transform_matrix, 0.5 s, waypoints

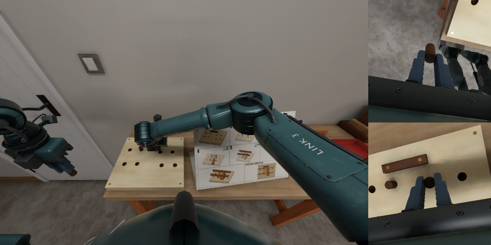R 486 125 95, 50 1 -87, 0 -100 -1, 17. L 309 375 193, 0 0 -100, 1 -100 0, 17. Base. Head 0 41. Camera 114 0 555, 75 0 -66, 0 -100 0
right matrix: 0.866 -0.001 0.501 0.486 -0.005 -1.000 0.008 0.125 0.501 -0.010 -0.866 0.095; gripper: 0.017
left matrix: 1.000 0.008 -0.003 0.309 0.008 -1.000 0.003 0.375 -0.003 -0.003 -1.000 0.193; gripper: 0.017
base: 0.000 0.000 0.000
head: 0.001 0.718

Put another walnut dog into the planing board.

right matrix: 0.857 -0.001 0.516 0.484 -0.001 -1.000 0.000 0.122 0.516 -0.001 -0.857 0.083; gripper: 0.001
left gripper: 0.000
